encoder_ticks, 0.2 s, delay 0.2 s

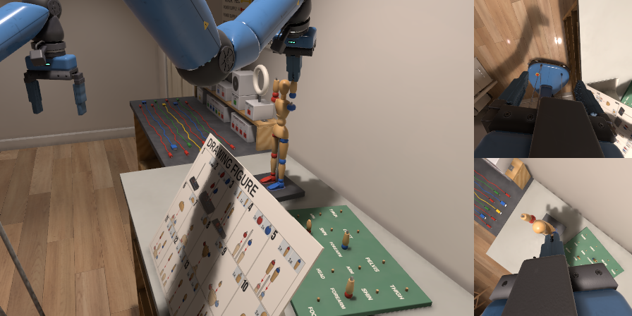R joints 34 35 82 7 -93 -13, 615 -551 1138, 40 -14 -91, -33 -94 -1, 4. L joints -25 23 93 0 -115 25, 512 13 1061, 0 0 -100, 0 -100 0, 94. Torso joints 840. Base. Camera -329 -408 1325, 91 0 -41, 1 -100 3
2439,2450,2976,2123,994,1900,4,1763,2305,3101,2048,739,2334,94,840,0,0,2048

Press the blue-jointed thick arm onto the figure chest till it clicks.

2436,2450,2965,2117,1003,1900,0,1763,2305,3100,2048,740,2334,94,840,0,0,2048
